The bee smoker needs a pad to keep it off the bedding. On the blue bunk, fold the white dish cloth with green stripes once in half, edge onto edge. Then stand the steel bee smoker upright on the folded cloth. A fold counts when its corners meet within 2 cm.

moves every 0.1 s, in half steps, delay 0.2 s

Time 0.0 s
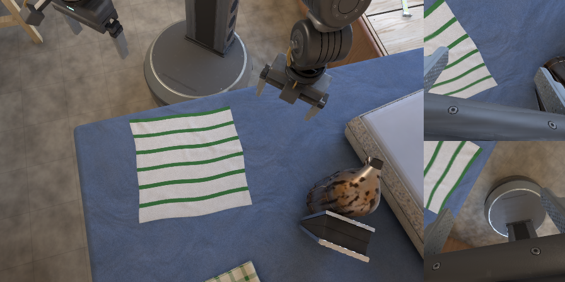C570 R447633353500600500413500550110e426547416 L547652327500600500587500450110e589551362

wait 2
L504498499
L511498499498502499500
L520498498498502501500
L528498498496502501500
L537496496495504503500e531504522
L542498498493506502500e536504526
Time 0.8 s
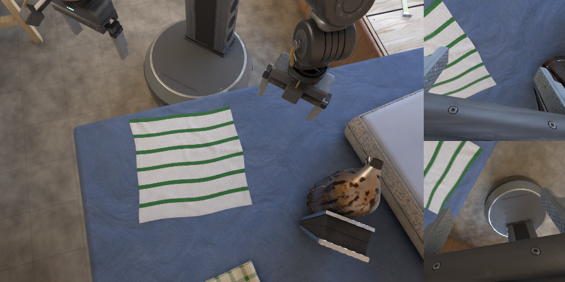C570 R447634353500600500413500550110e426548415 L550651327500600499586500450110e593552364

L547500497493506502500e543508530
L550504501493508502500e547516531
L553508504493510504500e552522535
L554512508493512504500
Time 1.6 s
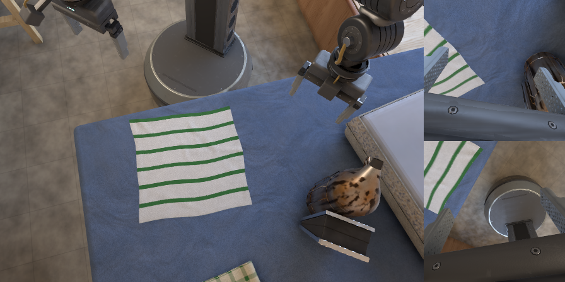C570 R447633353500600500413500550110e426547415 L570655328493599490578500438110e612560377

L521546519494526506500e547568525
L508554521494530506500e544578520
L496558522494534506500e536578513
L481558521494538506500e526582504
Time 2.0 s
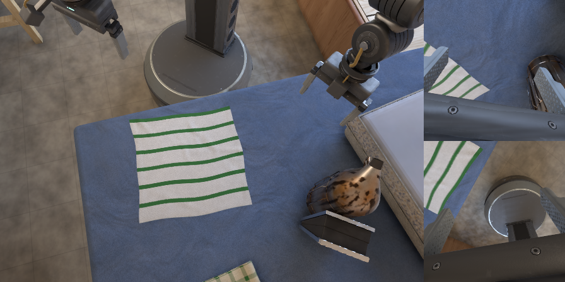C570 R447633353500600500413500550110e426548415 L574664332487598488566500425110e622573383

L468558517494542506500e521582498
L455558516494548506500e508582486
L443554514492550506500e500578479
L434550511488554505500e494576473
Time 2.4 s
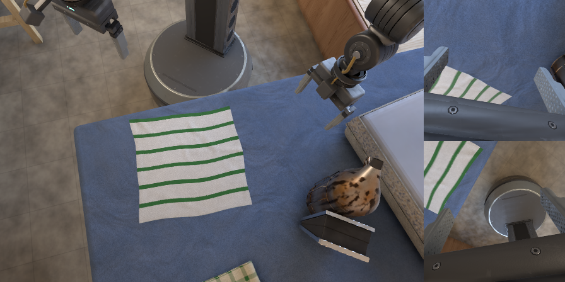C570 R447633353500600500413500550110e426548415 L569675336479597489542499409110e626589383

L429542508487556502500e486568464
L424534504485560502500
L422530503484562499500
Re500500500 L422522501482562497500e463542451
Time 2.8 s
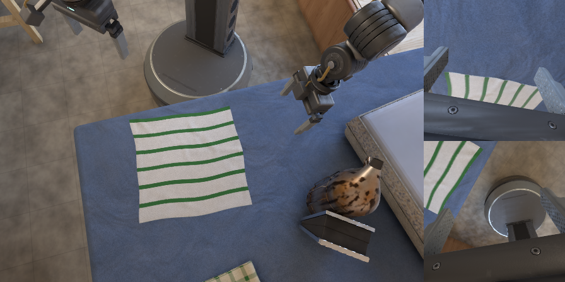C570 R447633353500600500413500550110e426548416 L555684337472596490505492400110e623602376

L425514500480560496500e457528447
L423506493476564495500e454516444
L425500492476566491500e449510441
L440496490476558489500e449500447
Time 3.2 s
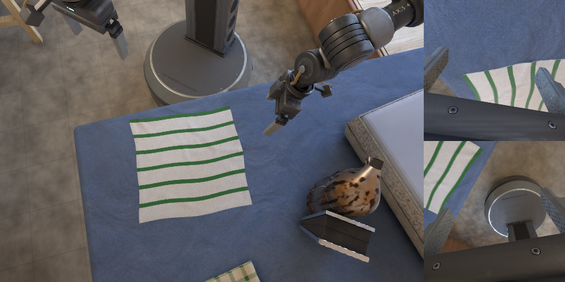C570 R448633353500600500413500550110e426547415 L540688337470595490464479409110e616609366

L447492488476556489500e454492453
L455488489476552489500e456488459
L462486486479548487500e457484462
L467484484479544487500e456476466
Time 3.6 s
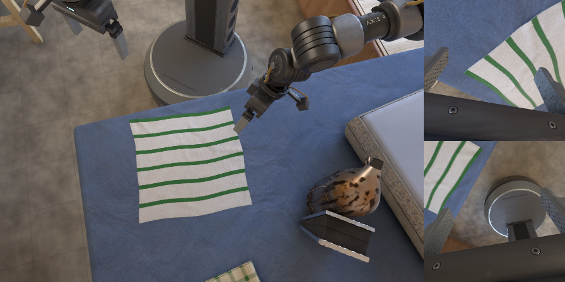C570 R447634353500600500413500550110e426547415 L531687335473595486434471430110e606608357

L474484484479540485500e462474467
L480482483481536486500e464474474
L486482485483532487500e471476479
L488484486485528489500e476476484
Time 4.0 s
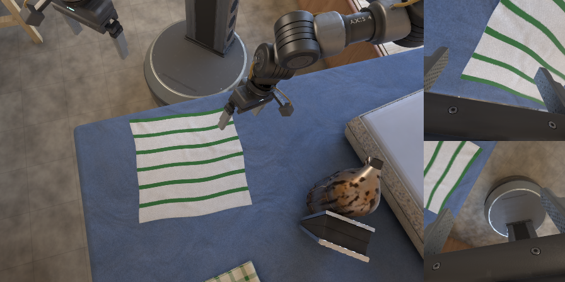C570 R447634353500600500413500550110e426548415 L525684332477595480414470458110e599604350

L491486489488522492500e481478488
L494490492490516493500e486484492
L496490493494512494500e486488492
L497494495495508496500e491488495
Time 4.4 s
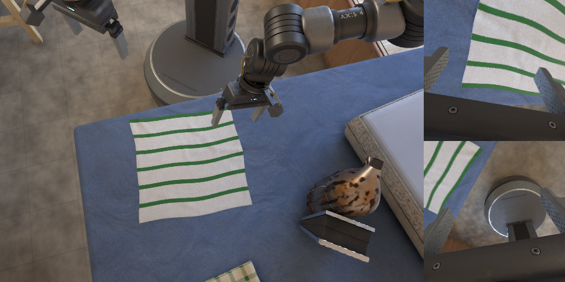C570 R447634353500600500413500550110e426548416 L523681329479595475407473476110e595599348

hold
hold
hold
hold
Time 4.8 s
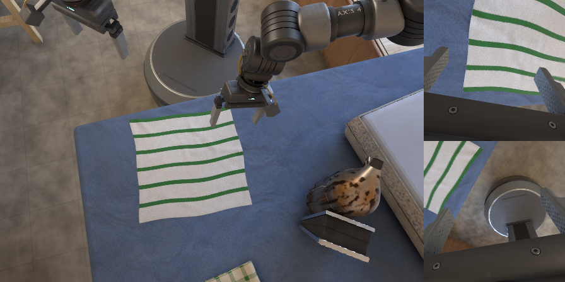C570 R447634353500600500413500550110e426548416 L522680328480594473405475482110e594598347

R485510508496506499460 L499510523502500492460
R466522515491514495460 L498522549505500483460
R444536525484524491460 L494536575508502473460e404480452
R430544531481532488460 L492540588509502469460e366466447
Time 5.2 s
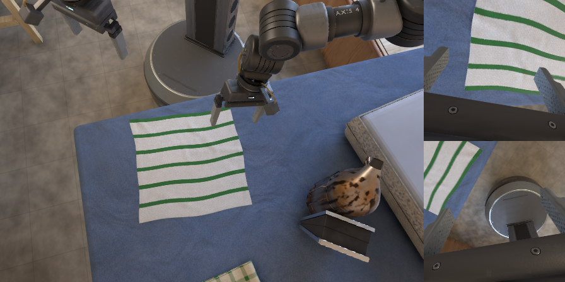C570 R445635354501600497415502553106e421547416 L522682333485595474404480481103e590598345

R427554532479534487460 L496534576506502473460e369470456
R430562531478534489460 L500524556504502478460
R437572527480534490460 L501514530503500489468
R444578525480532490460
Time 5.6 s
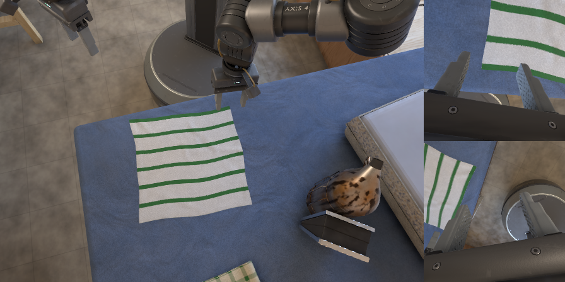C570 R429647361507598481432519571041e397550421 L521689348503598479402499482039e567593336

R449586522482530490466 L501502502
R454588520481528492500
R457586516483528493500
R462580514483524493500
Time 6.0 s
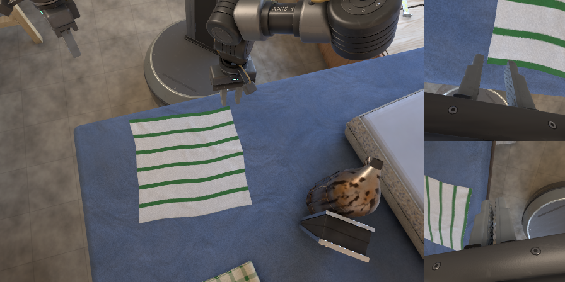C570 R420664365507594467449532580000e380561424 L521689349504598480402500482028e564593336

R472564510487518494500
R481544509491514495500e462556507
R490522505e473538506
hold
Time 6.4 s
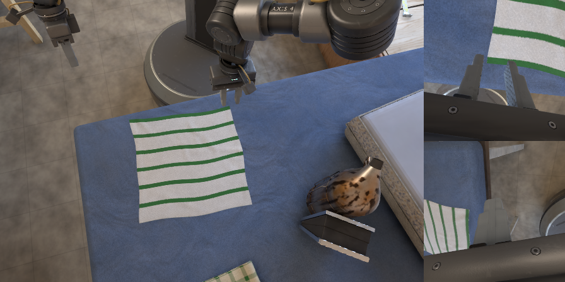C570 R415676367507591459461540583000e372573425 L521690348504598480402500482028e564593336

hold
hold
hold
hold
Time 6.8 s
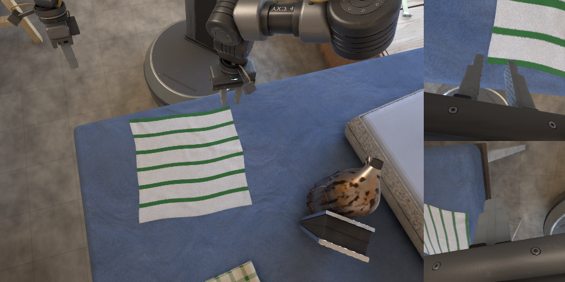C570 R414676367506591459461540583000e370576425 L521690348504598480402500482028e564593336

L498518499
L498538499
L499552498
L499552498
L498542499
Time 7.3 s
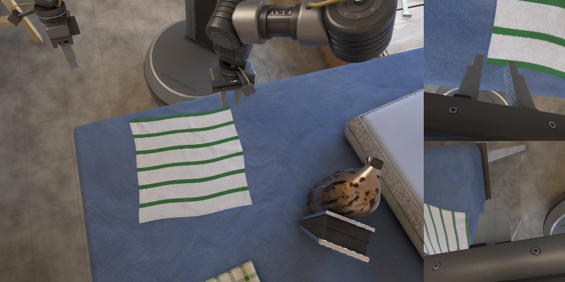C570 R414676367506591459461540583000e370576425 L521694348504598480402500482028e563598335

L498532499
L498524499
L498522499
L500514500
